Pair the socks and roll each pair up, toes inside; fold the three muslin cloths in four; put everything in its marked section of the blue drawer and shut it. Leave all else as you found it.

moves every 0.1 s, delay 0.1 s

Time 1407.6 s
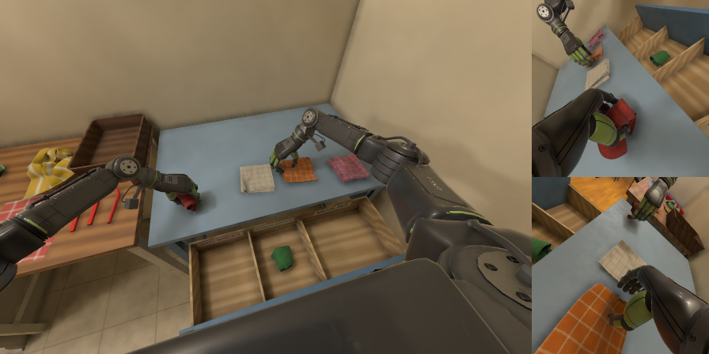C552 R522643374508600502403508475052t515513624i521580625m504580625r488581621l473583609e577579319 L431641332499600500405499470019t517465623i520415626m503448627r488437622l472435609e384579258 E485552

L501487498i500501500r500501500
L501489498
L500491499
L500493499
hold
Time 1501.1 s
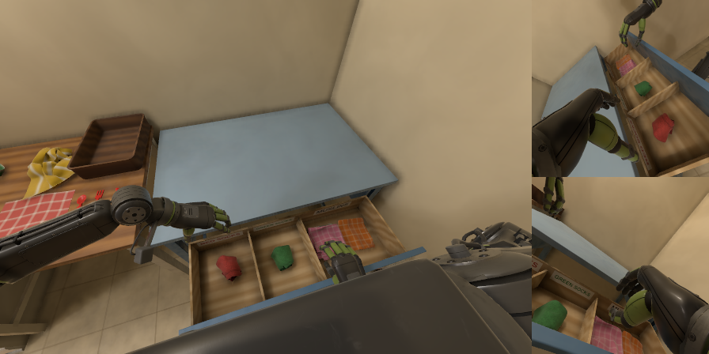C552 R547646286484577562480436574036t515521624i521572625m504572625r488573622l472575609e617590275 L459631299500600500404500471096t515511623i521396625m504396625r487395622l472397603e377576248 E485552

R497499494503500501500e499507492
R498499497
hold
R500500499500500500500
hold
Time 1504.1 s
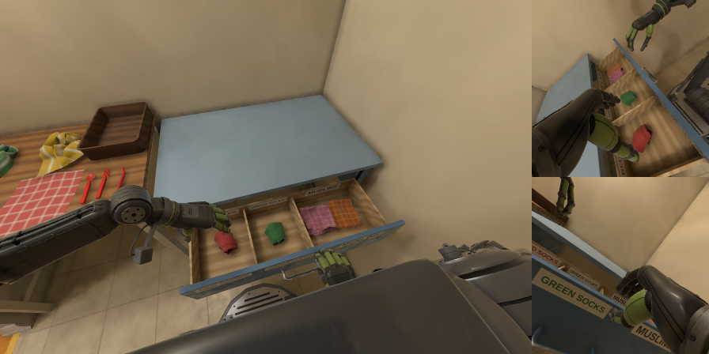C552 R542653283482573566481431570036t515521624i521572625m504572625r488573622l472575609e613599269 L459630299500600500404500471096t515511623i521396625m504396625r487395622l472397603e377576248 E485552

R487531498501500500500e485520486
R488529498502500500500e483519490
R489525498
R491521499
R493516500
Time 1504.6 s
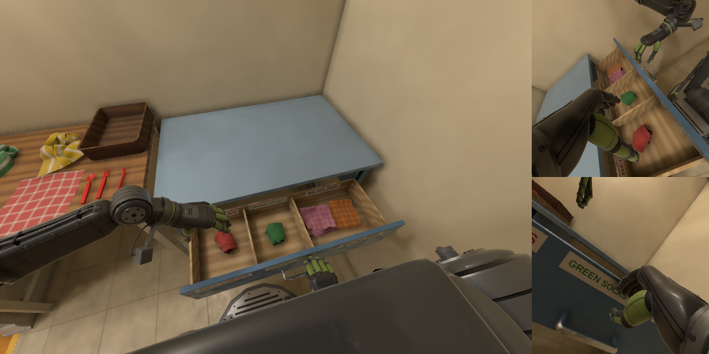C552 R536669282482571568481429568036t515521624i521572625m504572625r488573622l472575609e605610264 L459631299500600500404500471096t515511623i521396625m504396625r487395622l472397603e377576248 E485552

R495511501
R497506501
R498502502
R499500503
R499500502
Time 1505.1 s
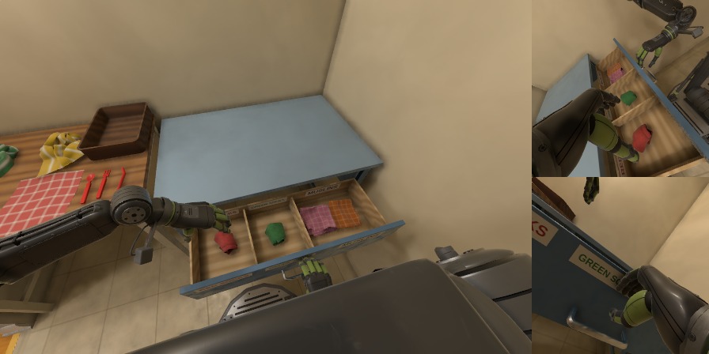C552 R534673283482571568481430568036t515521624i521572625m504572625r488573622l472575609e601613263 L459631299500600500404500471096t515511623i521396625m504396625r487395622l472397603e377576248 E485552

hold
hold
R500499503
R499499505500499501500m501502500
R499500507
R498500507500500500500
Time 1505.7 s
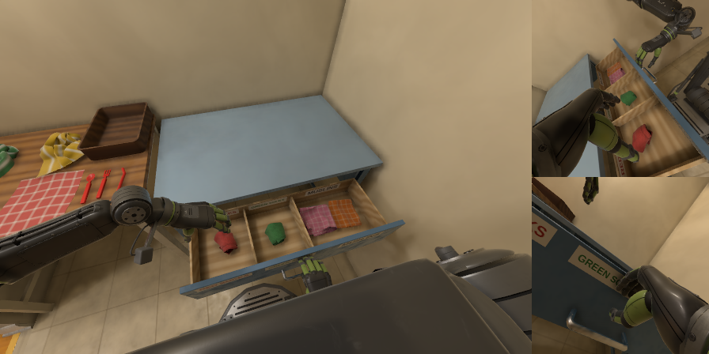C552 R534673284481570568482429568034t515521624i521572625m504569624r488573622l472575609e601613264 L459631299500600500404500471096t515511623i521396625m504396625r487395622l472397603e377576248 E485552

R498500508m500505502
R497500508
R497500510m500506502
R497500511
R497500512m500506501
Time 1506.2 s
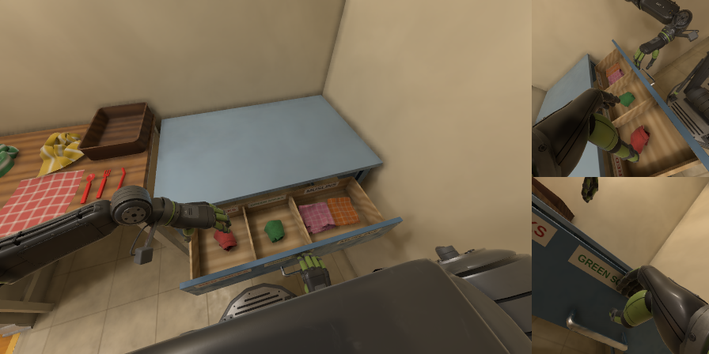C552 R533673288481570569482429568035t515521624i521572625m504570625r488573622l472575609e601613265 L459631299500600500404500471096t515511623i521396625m504396625r487395622l472397603e377576248 E485552

R497500514
R496499516m500507501
R495499518
R495499520m500507502
R494499522e498498513
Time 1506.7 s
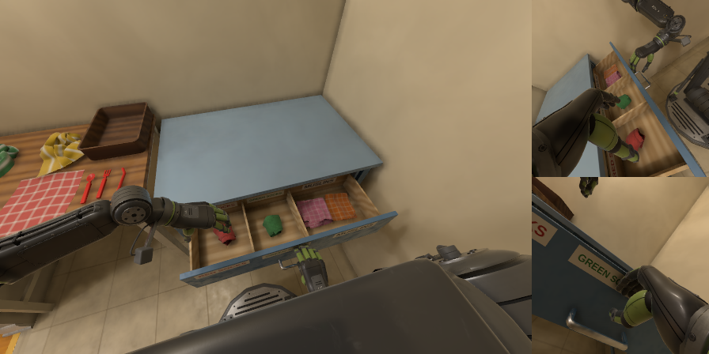C552 R531673294481570568482429568035t515521624i521572625m504571625r488573622l472575609e600612267 L459631299500600500404500471096t515511623i521396625m504396625r487395622l472397603e377576248 E485552

R494499523m500507502e497498514
R494499524
R494499524
R494499525m499507501
R493499524
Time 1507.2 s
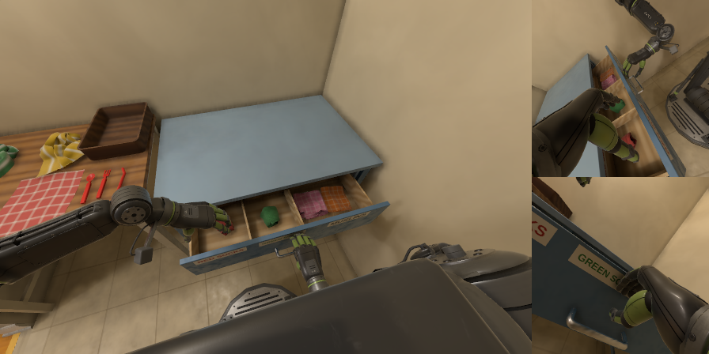C552 R528673306481570568482429568036t515521624i521572625m504571626r488573622l472575609e599611273 L459631299500600500404500471096t515511623i521396625m504396625r487395622l472397603e377576248 E485552

R494499525m499507501
R494499524
R494499525
R494499525
R495499524e496497513
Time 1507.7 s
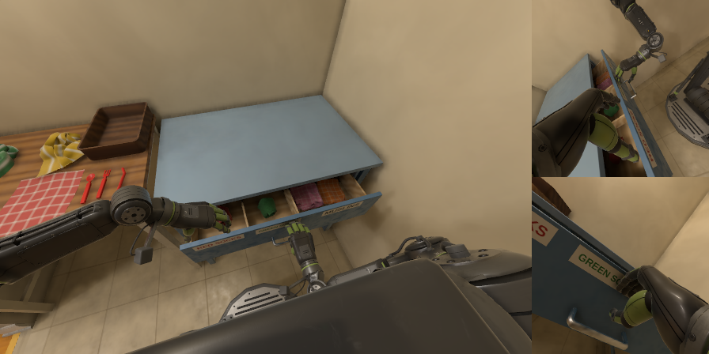C552 R524674316481571568482429568036t515521624i521572625m504572626r488573622l472575609e597611277 L459631299500600500404500471096t515511623i521396625m504396625r487395622l472397603e377576248 E485552

R495499524
R495499524
R495499524
R495498524
R495498523m499506500
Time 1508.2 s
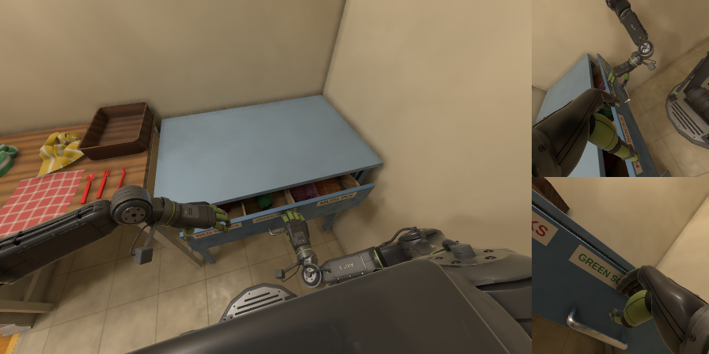C552 R521673328481571568482429568036t515521624i521572625m504572626r488573622l472575609e595611282 L459631299500600500404500471096t515511623i521396625m504396625r487395622l472397603e377576248 E485552

R496499521500499500500
R496499519
R497498518
R497498517
R497498515m500507502
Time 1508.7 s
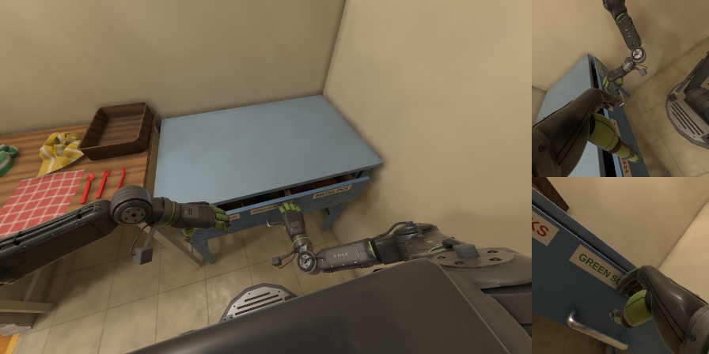C552 R519673336481571568481429568036t515521624i521572625m504572624r488573622l472575609e593610285 L459631299500600500404500471096t515511623i521396625m504396625r487395622l472397603e377576248 E485552

R498498513e496498508
R499498511
hold
R500499504
Rm499506501
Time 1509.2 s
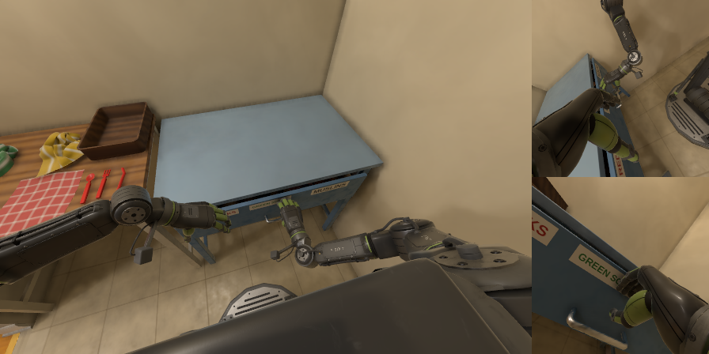C552 R518673341481570568481429568036t515521624i521572625m504573625r488573622l472575609e591610287 L459631299500600500404500471096t515511623i521396625m504396625r487395622l472397603e377576248 E485552

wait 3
Rm499505501
R501498503
R501498504499501500500
R500498506
R500499508
R500499508
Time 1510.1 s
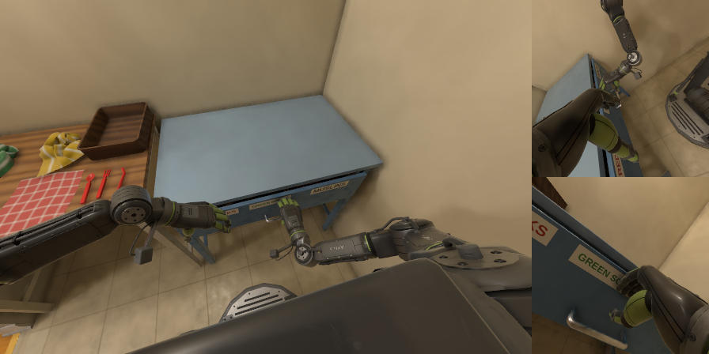C552 R518673342481571568481429568036t515521624i521572625m504572625r488573622l472575609e591610287 L459631299500600500404500471096t515511623i521396625m504396625r487395622l472397603e377576248 E485552

R500499507
R500499507
R500499508m499505501
R500499508
R500499507
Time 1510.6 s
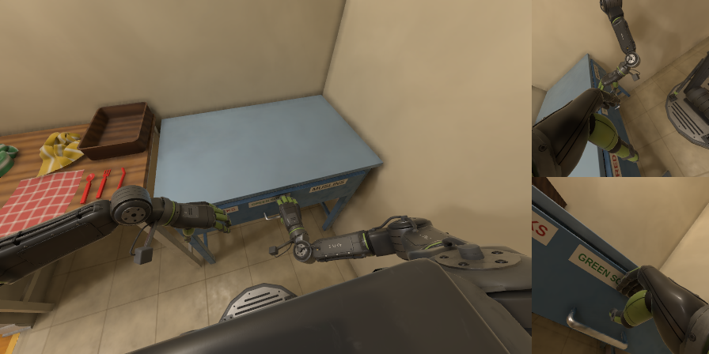C552 R517673344481571568481429568036t515521624i521572625m504572625r488573622l472575609e590610288 L459631299500600500404500471096t515511623i521396625m504396625r487395622l472397603e377576248 E485552

R500499506
R500499506
R501499506
R501499506m500504501
R501499506
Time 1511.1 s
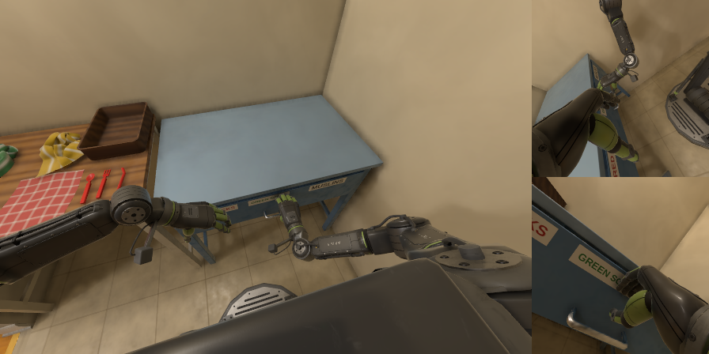C552 R516673346481571568481429568036t515521624i521572625m504572625r488573622l472575609e589610289 L459631299500600500404500471096t515511623i521396625m504396625r487395622l472397603e377576248 E485552

R500499506
R500499506
R500499506
R500499506
R500499506
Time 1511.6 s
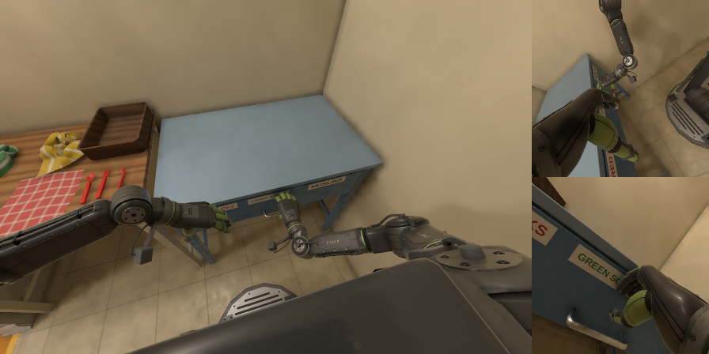C552 R516673348481571568481429568035t515521624i521572625m504571625r488573622l472575609e589610289 L459631299500600500404500471096t515511623i521396625m504396625r487395622l472397603e377576248 E485552

R500499506
R500500507
R500500508m499507502
R500500500500500500500
R501500500m499509502
R501500502499500500500m500508502
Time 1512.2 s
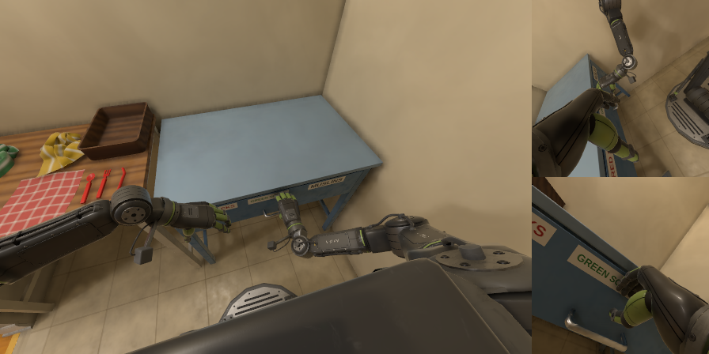C552 R516673348481570569482429567035t515521624i521572625m504571626r488573622l472575609e588610290 L459631299500600500404500471096t515511623i521396625m504396625r487395622l472397603e377576248 E485552

R501499502
Rm500507501
hold
R500499502499500500500t500495500i500504500m500510500r500505500l500505500
R502498497t500484500i500516500m500525499r500515500l500516500
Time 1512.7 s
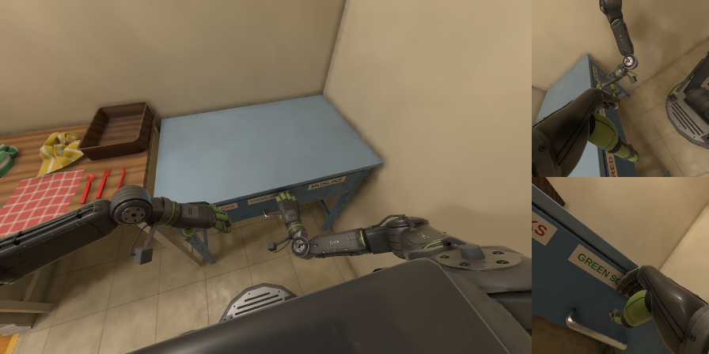C552 R516673347481570569482429568036t515521624i521572625m504573626r488573622l472575609e589610289 L459631299500600500404500471096t515511623i521396625m504396625r487395622l472397603e377576248 E485552

R504496491t500472500i500527500m500538497r500521501l500522497
R504495493499500500500t500473499i500525500m500540496r500524501l501519494
R504494499t500481498i500517499m500538492r500518499l501511495
R505491499500500500500i500513497m500532491r500512499l500507496
R506489494499501500500i500514495m499529491r500506499l499507497
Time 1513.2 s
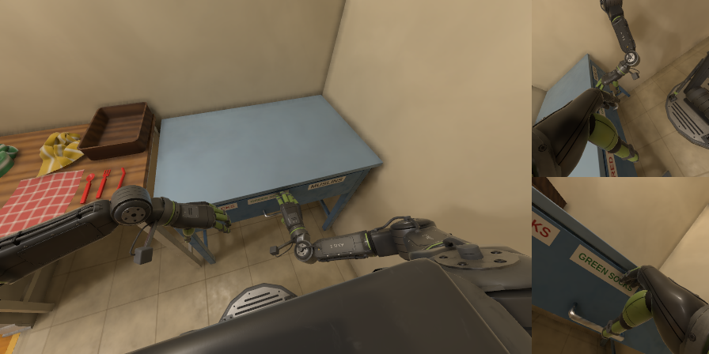C552 R518672343481572567481430569096t515488623i521602625m505607623r487604622l473600605e592609288 L459631299500600500404500471096t515511623i521396625m504396625r487395622l472397603e377576248 E485552

R508488489i500507498m499524493
R510488484498500499500i500503499m499515495
R511489481i500499500m499507498
R511490478498499499500m500485506e514491496
R511489477498500500500m500479508l500499501e514491496
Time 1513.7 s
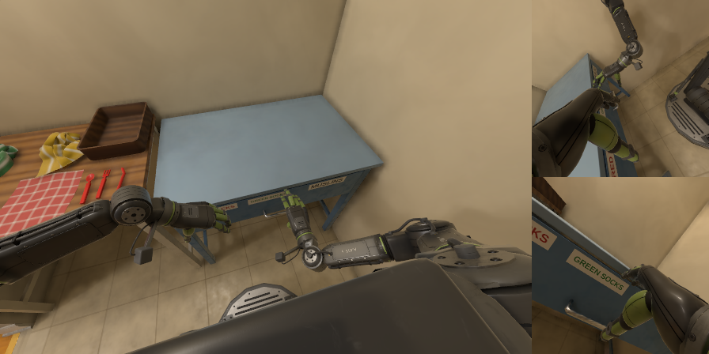C552 R523667335482574565481432571096t515487623i521606624m504629617r487606622l472604602e598606284 L459631299500600500404500471096t515511623i521396625m504396625r487395622l472397603e377576247 E485552

R511489479498500500500m500480506e513492495
R511490479m500490503l499500500e512492493
R510490480499500499500e512492493
R509491481498500499500e510493494
R508492483l500502499
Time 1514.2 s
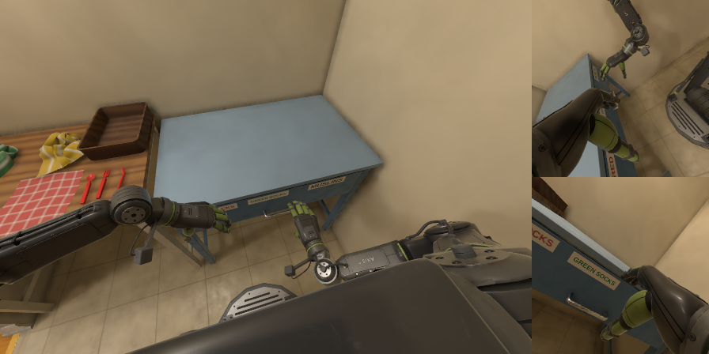C552 R529662324483576563480435573096t515488623i521606624m504607625r487606622l472602603e605601282 L459631299500600500404500471096t515511623i521396625m504396625r487395622l472397603e377576247 E485552

R507493486499500500500
R506494489
R504495492
R502497494
hold
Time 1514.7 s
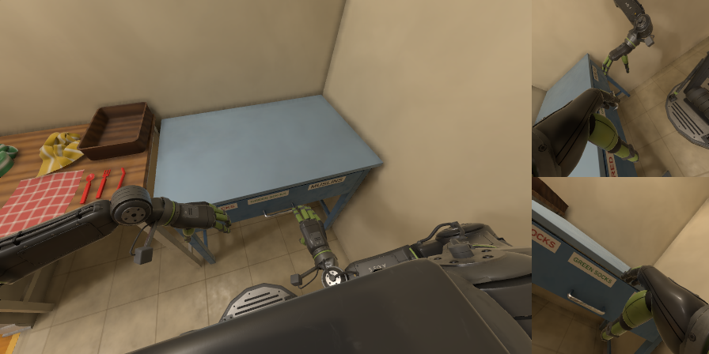C552 R532659317483577561480436574096t515488623i521606624m504607625r487606622l472604602e609599279 L459631299500600500404500471096t515511623i521396625m504396625r487395622l472397603e377576247 E485552

hold
hold
hold
hold
hold
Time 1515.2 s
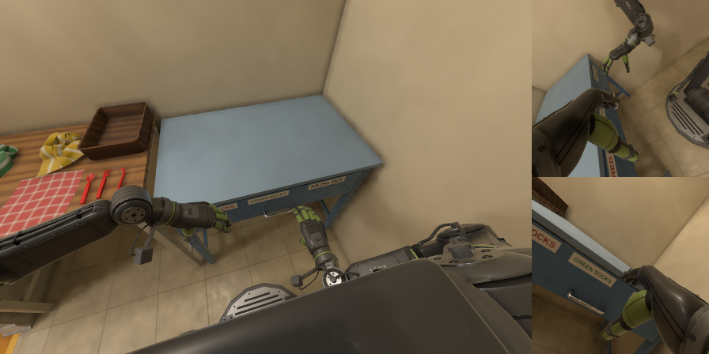C552 R532659317483577561480436574096t515488623i521606624m504607625r487606622l472604602e609599279 L459631299500600500404500471096t515511623i521396625m504396625r487395622l472397603e377576247 E485552

hold
hold
hold
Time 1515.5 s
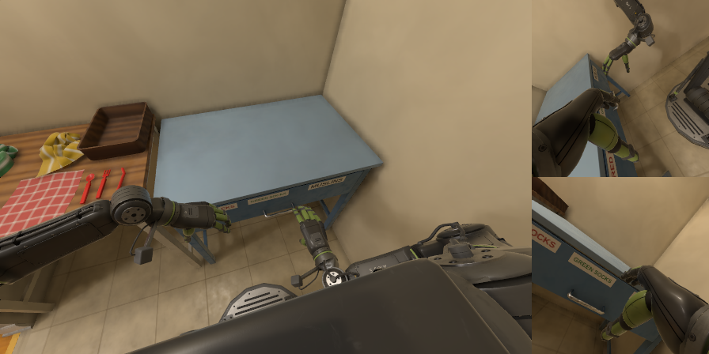C552 R532659317483577562480436574096t515488623i521606624m504607625r487606622l472604602e609599279 L459631299500600500404500471096t515511623i521396625m504396625r487395622l472397603e377576247 E485552

hold
hold
hold
hold
hold
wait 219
done
